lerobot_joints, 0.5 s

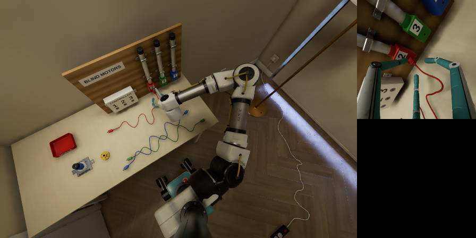R joints 129 48 -126 126 -142 64 98, 668 -189 78, 82 -3 -57, -57 2 -82, 55, tips 0 -34 200, 29 17 199, -29 17 199. Torso joints 220. Camera 173 -39 915, 30 -20 -93, -56 -83 0
{"j1.pos": 129.0, "j2.pos": 48.1, "j3.pos": -125.5, "j4.pos": 125.8, "j5.pos": -142.1, "j6.pos": 63.9, "j7.pos": 98.5, "grip.pos": 31, "thumb_x.pos": 0.0, "thumb_y.pos": -34.0, "thumb_z.pos": 200.0, "index_x.pos": 29.2, "index_y.pos": 16.7, "index_z.pos": 199.3, "middle_x.pos": -29.1, "middle_y.pos": 16.6, "middle_z.pos": 199.2, "t1.pos": 220.0}

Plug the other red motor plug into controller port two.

{"j1.pos": 132.7, "j2.pos": 50.4, "j3.pos": -123.2, "j4.pos": 130.0, "j5.pos": -137.8, "j6.pos": 51.3, "j7.pos": 85.5, "grip.pos": 31, "thumb_x.pos": 0.0, "thumb_y.pos": -33.3, "thumb_z.pos": 199.5, "index_x.pos": 29.5, "index_y.pos": 16.6, "index_z.pos": 199.1, "middle_x.pos": -29.4, "middle_y.pos": 16.5, "middle_z.pos": 199.0, "t1.pos": 219.2}
